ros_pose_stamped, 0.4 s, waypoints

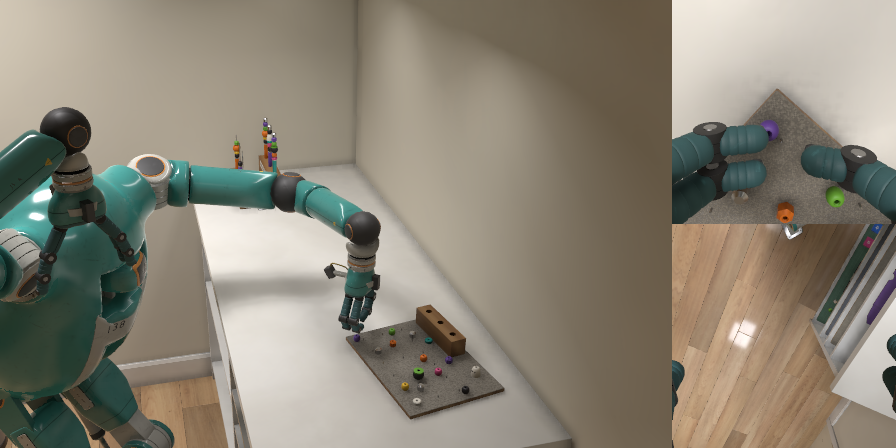R 279 -284 1166, -1 0 -100, 47 88 0, 126, tips 0 -75 146, 12 74 147, -12 74 147. L 606 179 844, -2 0 -100, 15 99 0, 19, tips 0 18 129, 12 -17 130, -12 -18 130. Base. Camera 1002 -1207 1772, -28 86 -43, 95 31 0
right_pose: {position: {x: 0.2786, y: -0.2844, z: 1.1660}, orientation: {x: -0.243, y: -0.970, z: 0.001, w: 0.003}}
right_gripper: {position: 0.1261}
right_thumb: {thumb_x: 0.0000, thumb_y: -0.0749, thumb_z: 0.1456}
right_index: {index_x: 0.0115, index_y: 0.0736, index_z: 0.1467}
right_middle: {middle_x: -0.0115, middle_y: 0.0736, middle_z: 0.1467}
left_pose: {position: {x: 0.6062, y: 0.1792, z: 0.8441}, orientation: {x: -0.075, y: -0.997, z: 0.001, w: 0.008}}
left_gripper: {position: 0.0187}
left_thumb: {thumb_x: 0.0000, thumb_y: 0.0185, thumb_z: 0.1290}
left_index: {index_x: 0.0115, index_y: -0.0170, index_z: 0.1303}
left_middle: {middle_x: -0.0115, middle_y: -0.0176, middle_z: 0.1304}
base: {forward: 0.0000, left: 0.0000, turn_left: 0.000}

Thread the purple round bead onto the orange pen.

right_pose: {position: {x: 0.2783, y: -0.2840, z: 1.1661}, orientation: {x: -0.243, y: -0.970, z: 0.001, w: 0.003}}
left_pose: {position: {x: 0.6044, y: 0.1702, z: 0.8085}, orientation: {x: -0.074, y: -0.997, z: 0.002, w: 0.005}}
left_thumb: {thumb_x: 0.0000, thumb_y: 0.0184, thumb_z: 0.1291}
left_index: {index_x: 0.0115, index_y: -0.0167, index_z: 0.1301}
left_middle: {middle_x: -0.0115, middle_y: -0.0177, middle_z: 0.1303}
